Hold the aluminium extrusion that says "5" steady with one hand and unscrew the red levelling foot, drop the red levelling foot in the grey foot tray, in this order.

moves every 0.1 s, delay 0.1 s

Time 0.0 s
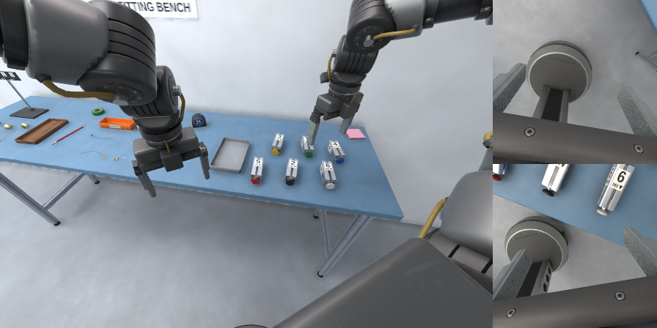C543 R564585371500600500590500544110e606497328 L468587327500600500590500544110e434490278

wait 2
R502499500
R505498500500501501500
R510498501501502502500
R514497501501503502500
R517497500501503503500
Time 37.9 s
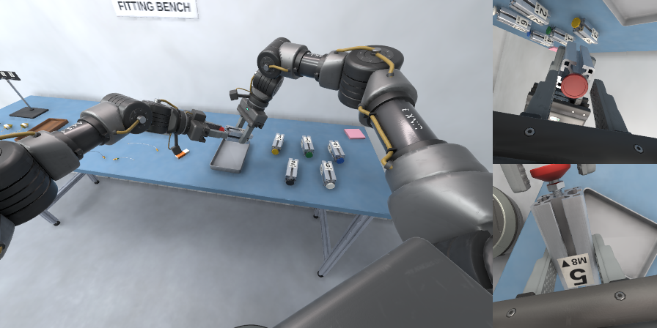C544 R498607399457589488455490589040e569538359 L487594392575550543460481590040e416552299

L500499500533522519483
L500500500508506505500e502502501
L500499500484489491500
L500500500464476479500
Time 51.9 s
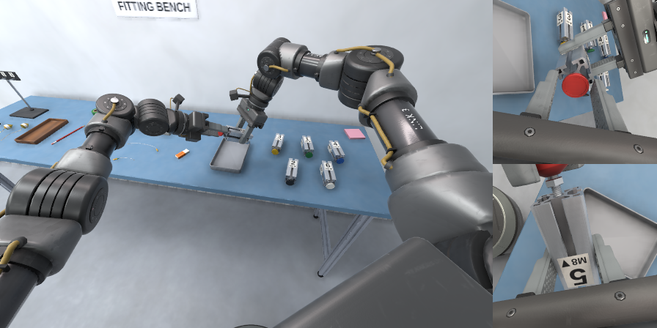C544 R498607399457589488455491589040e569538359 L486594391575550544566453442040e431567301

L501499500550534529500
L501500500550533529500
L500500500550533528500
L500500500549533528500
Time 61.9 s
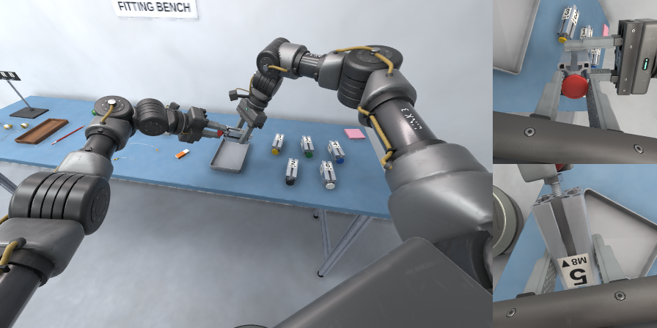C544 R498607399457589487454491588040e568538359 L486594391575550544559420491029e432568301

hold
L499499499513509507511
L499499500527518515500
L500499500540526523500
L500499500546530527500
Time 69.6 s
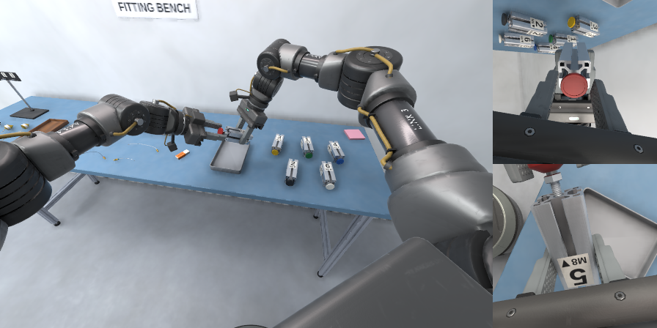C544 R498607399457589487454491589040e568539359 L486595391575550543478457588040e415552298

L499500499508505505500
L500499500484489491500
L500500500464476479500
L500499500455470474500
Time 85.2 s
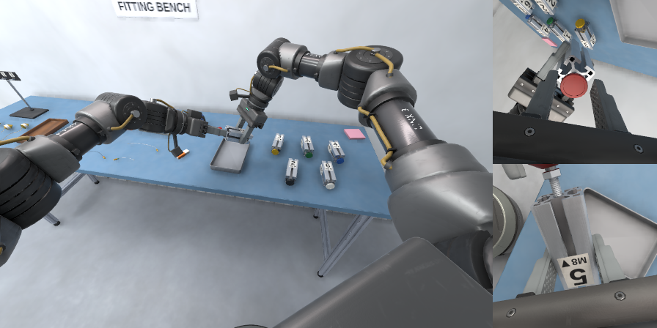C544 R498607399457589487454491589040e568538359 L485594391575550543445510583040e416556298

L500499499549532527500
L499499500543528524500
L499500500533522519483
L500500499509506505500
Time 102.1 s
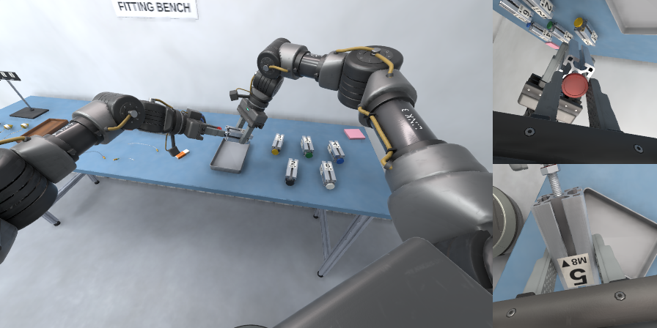C544 R498607399457589487455491589040e569538359 L484593390575550543437534570029e416559299

L500500500451467472500
L500500500450466472500
L500500500451467472500
L500500500451467472500
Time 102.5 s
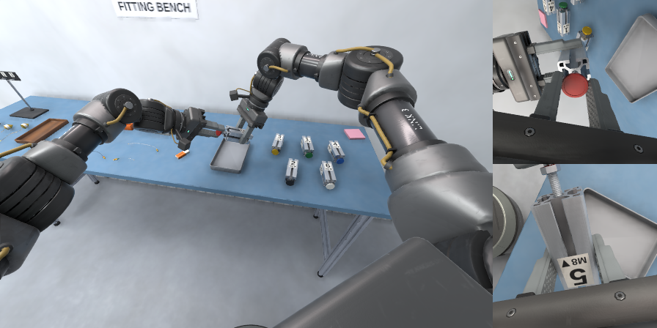C544 R498607399457589487455491589040e569539359 L484593390575550543445584499029e420563299

L499500500450467472500
L499499500450467472500
L499499500451467472500
L499499499451467472500
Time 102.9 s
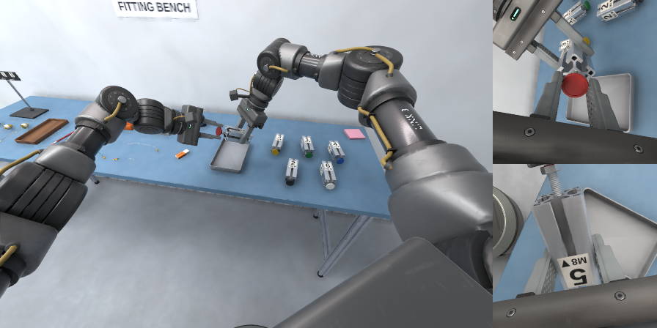C544 R498607399457589487455491589040e569538359 L484593390575550543495570429029e424566300

L499499499451468472500
L499499499451468472500
L499499499450467472500
L499499499450467472500
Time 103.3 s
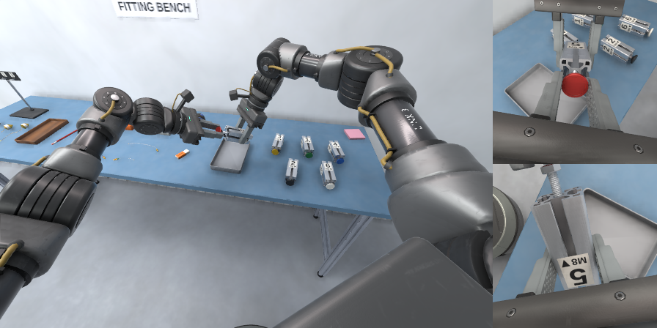C544 R498607399457589487455491589040e568538359 L484593390575550544548504412029e427567301

L499499499451467471500
L499499499452468472500
L498499499457471475500
L498499500465477480500
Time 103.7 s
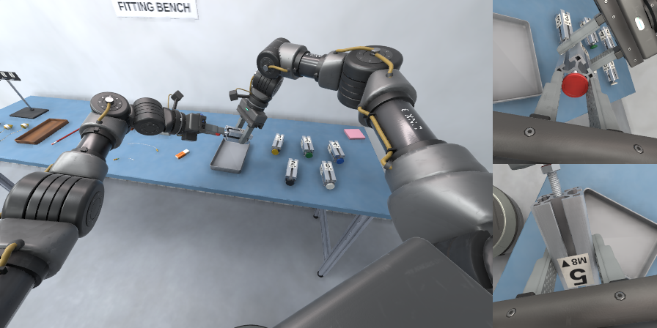C544 R498607399457589487454491589040e568538359 L484593390575550543566436461029e430569301

L499499500479485487500
L499498500492494495500
hold
hold
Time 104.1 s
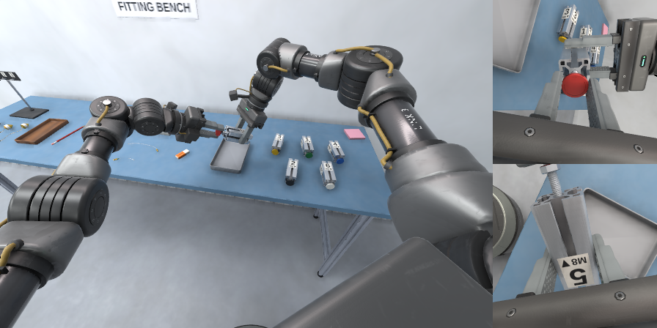C544 R498607399457589487454491589040e568538359 L484593390575550543559420491029e430569301

hold
L499499500513508507511
L499499500527517515500
L500499500539526523500
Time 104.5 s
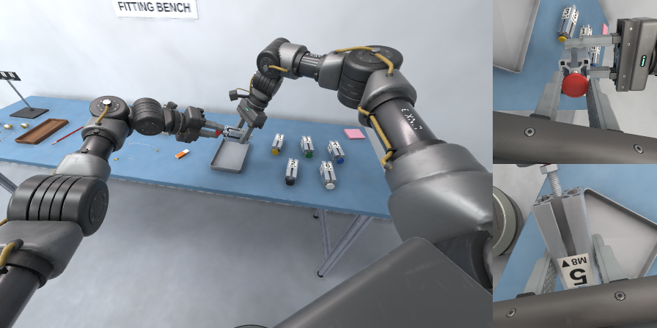C544 R498607399457589488455491589040e568538359 L484593390575550544562424479030e430569301

L501499500546531527500
L501500500549533528500
L501501500550533528500
L500499500550533528500
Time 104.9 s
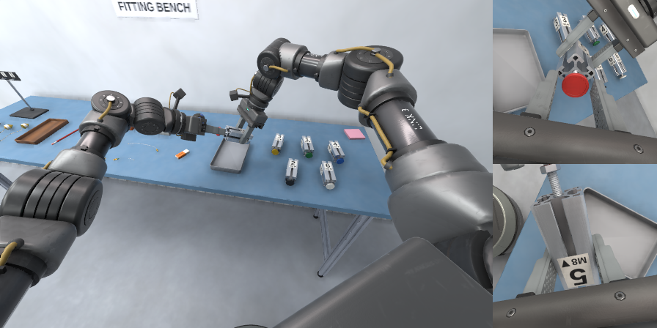C544 R498607399457589487455491589040e568538359 L484593390575550543559480422040e428567301

L500499500550533528500
L500499500550533528500
L500500499550533529500
L500500499549532528500
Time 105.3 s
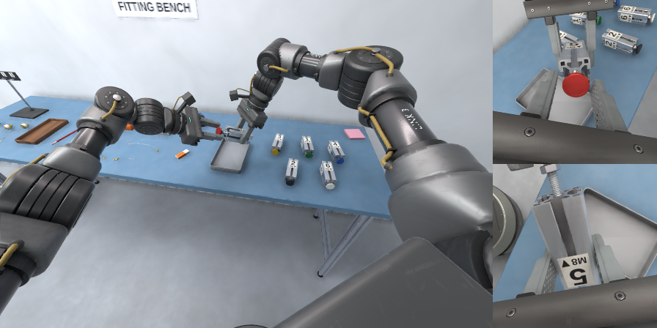C544 R498607399457589487454491589040e569538359 L484593390575550543513554416040e424565300

L499500500550532528500e491498498
L500500500549532528500
L500499500549533528500
L500499499550533529500
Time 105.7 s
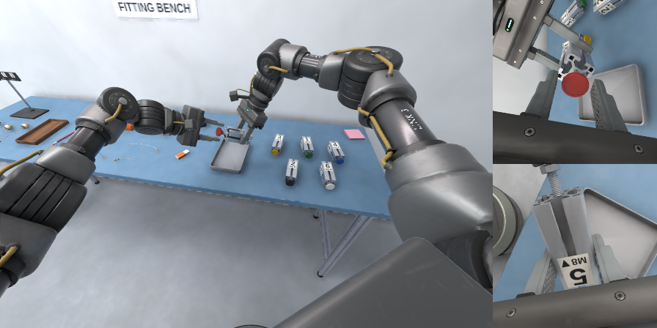C544 R498608399457589487454491589040e569539359 L484594390575550544457587474040e421564300

L500499500550533528500
L499500499549532528500
L500499500549533528500
L500500499549533528500
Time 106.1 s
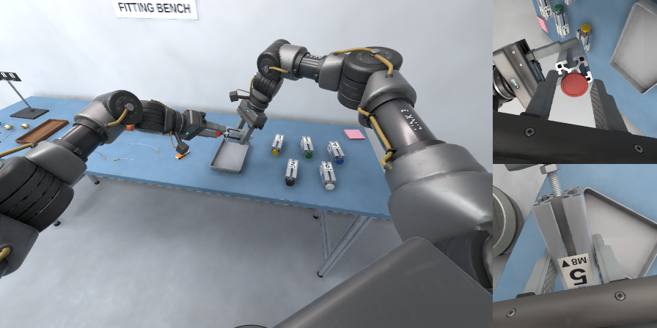C544 R498608399457589487454491589040e569539359 L484594390575550543434554551040e417560299

L500499500550533528500
L500499499550532528500
L499499499549532528500
L500499499543529524500
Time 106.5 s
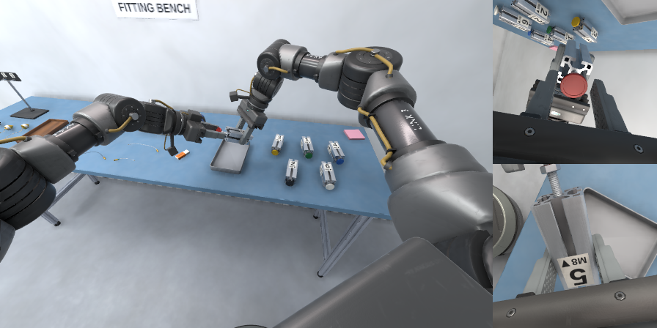C544 R498608399457589487454491589040e569539359 L484594390575550544460481590040e413554298

L500500500533522519483
L500500500509506505500
L500499500484489491500
L499499500464476479500
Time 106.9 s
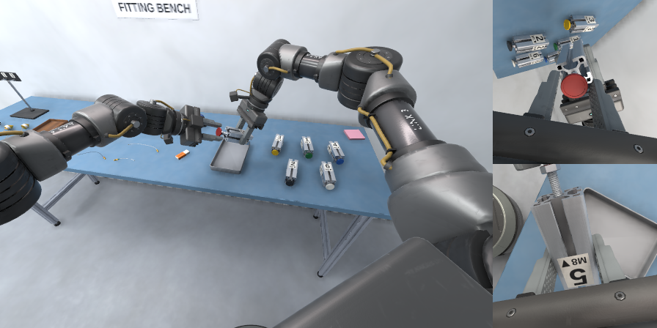C544 R498608399457589487455491589040e568539359 L484594390575550543485449585029e413553298

L499500500455470474500
L500500500451467472493
L500500500451467472504e508518502
L500499500450466472500
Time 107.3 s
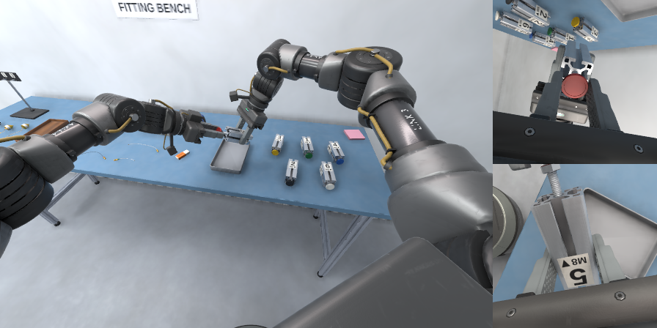C544 R498608399457589487455491589040e569539359 L484594390575550543443515581028e416558298

L500500500451467472500
L499499500451467472500
L499500500451467472500
L499500500451466472500
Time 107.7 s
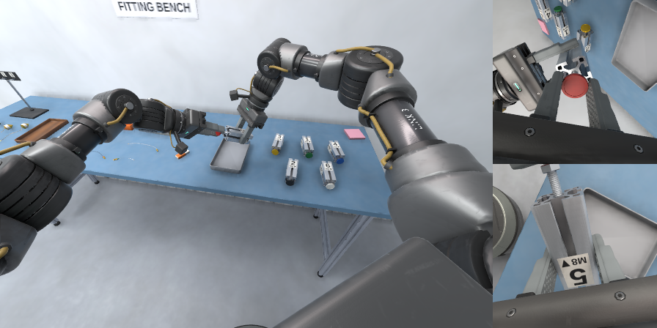C544 R498607399457589487455491589040e569538359 L484593390575550543436571529029e418562299

L500500500451466472500
L499500500451467472500
L499499500451468472500
L499499500451468472500
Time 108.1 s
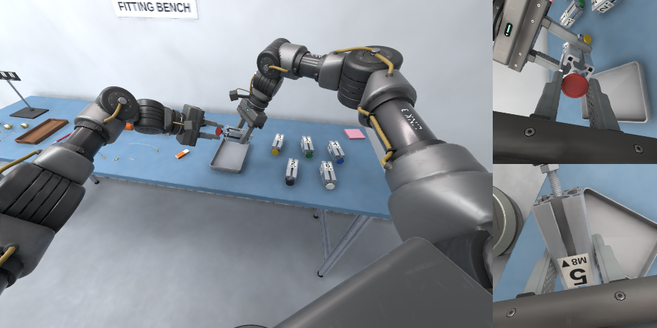C544 R498607399457589487455491589040e568538359 L484593390575550544480580443029e423566300

L499499499451467472500
L499499499450467472500
L499499499450467472500
L499499499450467471500
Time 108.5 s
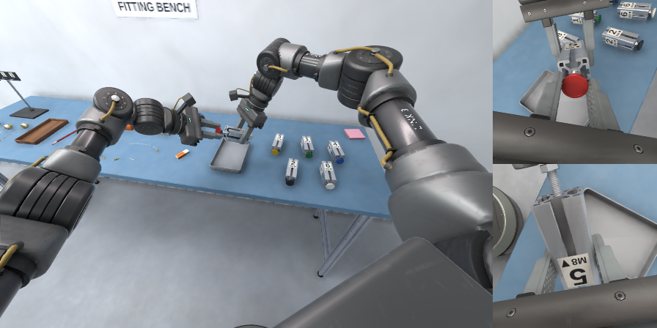C544 R498607399457589487455491589040e568538359 L484593390575550544537524410029e427567300

L499499499450467471500
L498499499451467472500
L498498499452468473500
L498499499457471475500
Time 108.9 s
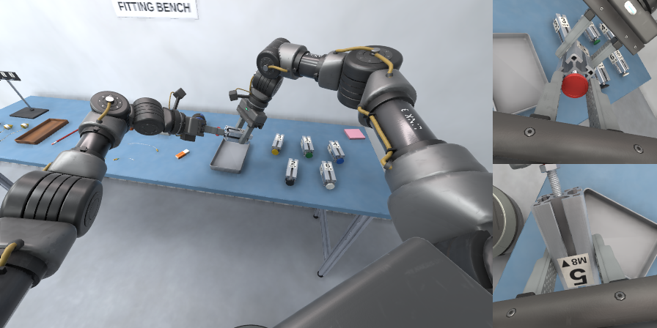C544 R498607399457589487454491588040e568538359 L484593390575550544566450445029e429569301

L499499500465476479500
L499499500479486487500
L498498500491494495500
L498498499
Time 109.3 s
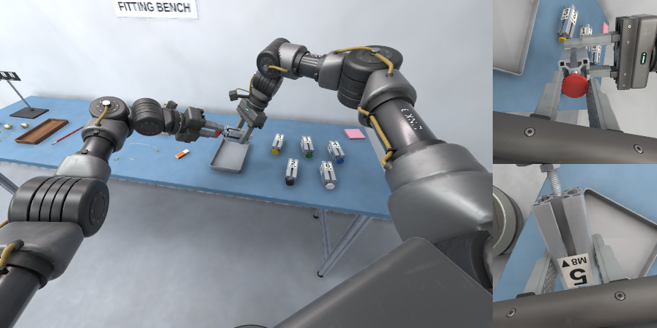C544 R498607399457589487454491588040e568538359 L484593390575550543559420490029e431570301

hold
hold
hold
L499499500513509507511
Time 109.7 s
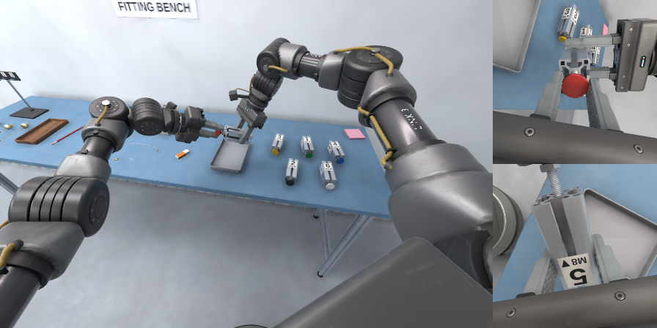C544 R498607399457589487454491588040e568538359 L484593390575550543559420491029e431570301

L499499500527518515500
L500499500540526523500
L500499500546530527500
L501499500550533529500
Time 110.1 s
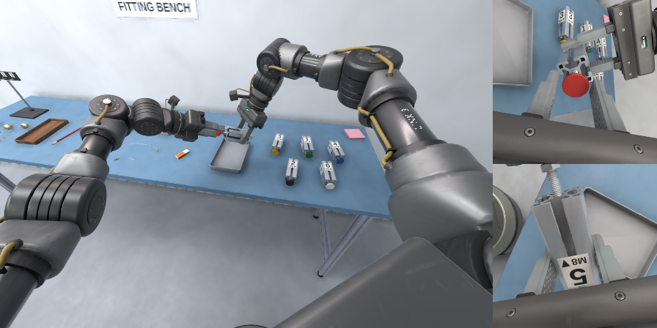C544 R498607399457589487455491589040e569538359 L484593390575550544566445449040e429569301

L501499500550533528500
L500500500549533528500
L500500500550533528500
L500499500549532528500
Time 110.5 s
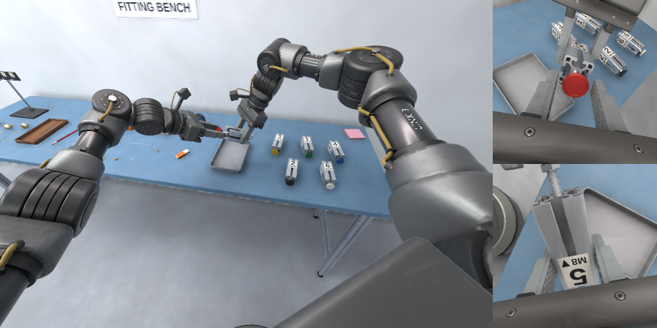C544 R498607399457589487455491589040e569538359 L484593390575550543540518410040e426567300

L500500499550533528500
L500499500549533528500
L499499500549533528500
L500499499550532528500
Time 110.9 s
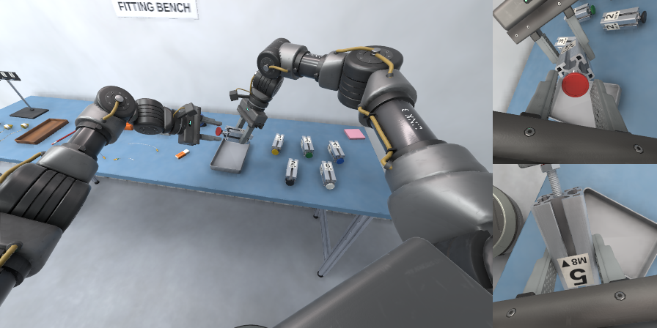C544 R498607399457589487454491589040e569538359 L484593390575550543483578439040e423564300

L500500499550532528500
L500500499550533528500
L500499500549533528500
L500499500550533529500
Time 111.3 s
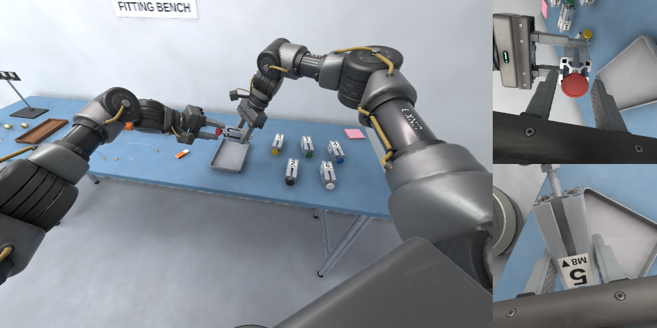C544 R498607399457589487454491589040e569538359 L484593390575550543440578515040e418561299

L500500500550532528500e490492499
L499499499550532528500
L500500499549532528500
L500499500549533528500
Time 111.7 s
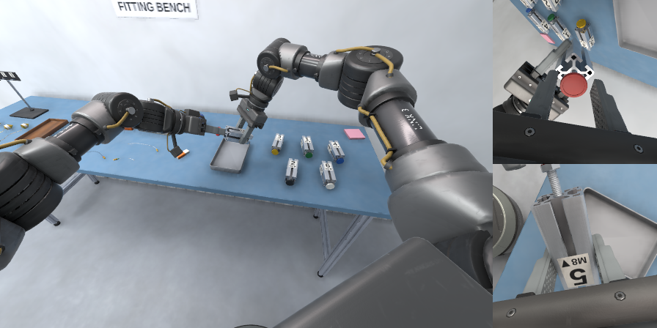C544 R498607399457589487454491589040e569538359 L484593390575550544441520578040e414557298

L500500500548533528500
L500499499543529524500
L500499499534522519483
L500500499509505505500
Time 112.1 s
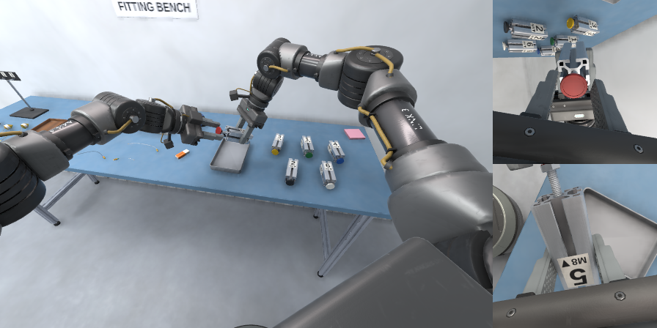C544 R498607399457589487454491589040e568538359 L484593390575550543483451586040e413552297

L499499500483489490500
L499500500464476479500
L500500501455470474500
L500500500451467472493
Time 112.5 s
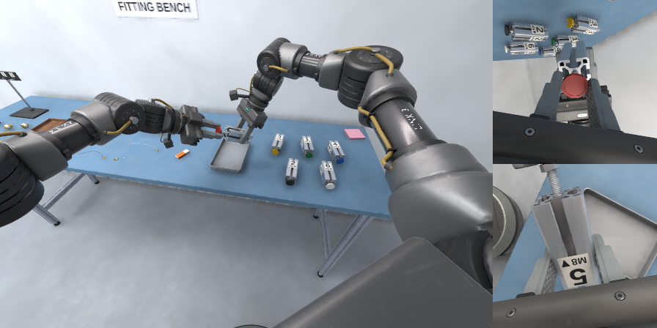C544 R498607399457589487455491589040e568538359 L484593390575550543464476590029e414555298

L500499500450466472504
L500499500451467472500
L499499500451467472500
L499500500450466471500
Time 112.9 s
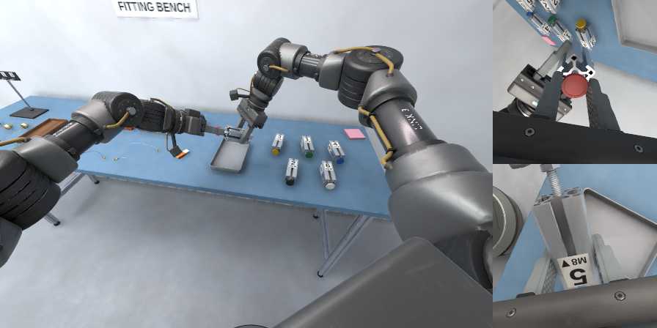C544 R498607399457589487455491589040e569538359 L484593390575550543434550556029e417560299

L499500500450466472500
L499500500450466472500
L500500500451467472500
L500500500451467472500
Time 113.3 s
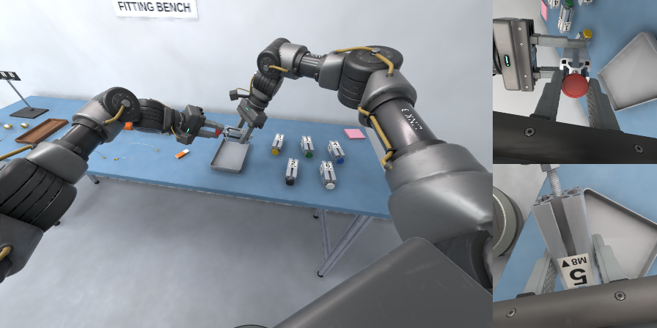C544 R498607399457589487455491589040e569539359 L484593390575550543455587479029e421564299

L499499500450467472500
L499499499450467472500
L499499499451468472500
L499499499451467472500
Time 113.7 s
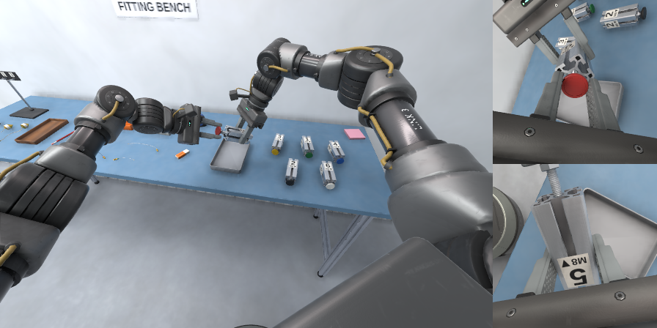C544 R498607399457589487455491589040e568538359 L484593390575550544510557418029e424567300

L499499499451468472500
L499499499451467472500
L499499499451468472500
L498498499451467471500
